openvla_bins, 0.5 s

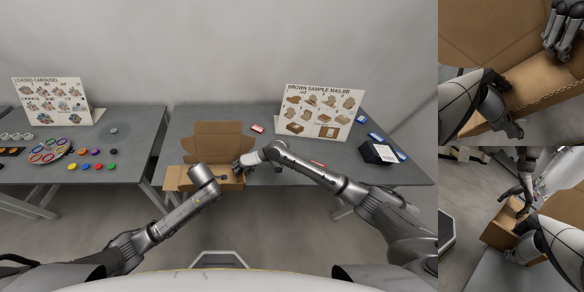R 122 139 779, -8 64 76, -100 -7 -5, 26, tips 17 41 134, 25 83 136, 6 83 136, -12 83 132. L -60 180 758, 3 75 66, 16 64 -75, 93, tips 10 5 134, 24 -105 136, 6 -105 135, -11 -107 132. Base. Head 0 50. Camera 722, 0 -64 -77

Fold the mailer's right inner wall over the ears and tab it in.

129 128 127 128 125 130 15 129 134 126 127 125 127 128 127 128 128 129 128 128 128 128 128 128 128 238 128 127 128 127 131 129 128 126 128 128 128 128 128 128 128 128 128
